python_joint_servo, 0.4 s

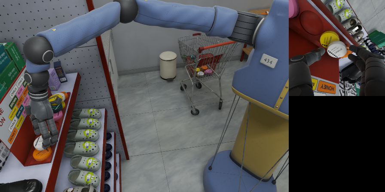R joints 109 41 -114 63 -68 12 16, 1044 -483 1165, 33 4 -94, -15 99 -1, 73, tips 0 -48 176, 15 47 178, -15 47 178. Torso joints 775. Base. Camera 1008 195 1764, -45 -62 -64, -77 63 -8
arm.servo_j([1.908, 0.710, -1.982, 1.096, -1.183, 0.217, 0.278])
arm.gripper.move(0.073)
arm.move_thumb(0.000, -0.048, 0.176)
arm.move_index(0.015, 0.047, 0.178)
arm.move_middle(-0.015, 0.047, 0.178)
torso.move(0.775)
base.move(0.000, 0.000, 0.000)

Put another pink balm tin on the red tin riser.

arm.servo_j([1.996, 0.774, -1.965, 1.296, -1.262, 0.181, 0.385])
arm.move_thumb(0.000, -0.049, 0.176)
torso.move(0.776)
